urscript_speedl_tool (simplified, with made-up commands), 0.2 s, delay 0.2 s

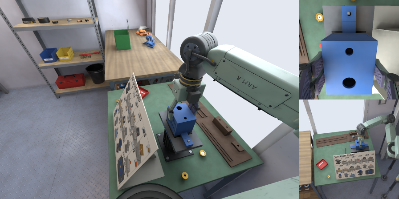R 121 358 314, -1 100 0, -97 -1 -25, 74. Base. Head 0 42. Camera 586, 0 67 74, 100 0 0

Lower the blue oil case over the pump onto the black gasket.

speedl(in_tool([0.000, 0.000, 0.015, 0.00, 0.00, 0.00]), a=5)
rq_move(119)
set_base([0.000, 0.000, 0.00])
set_head([0.00, 0.00])
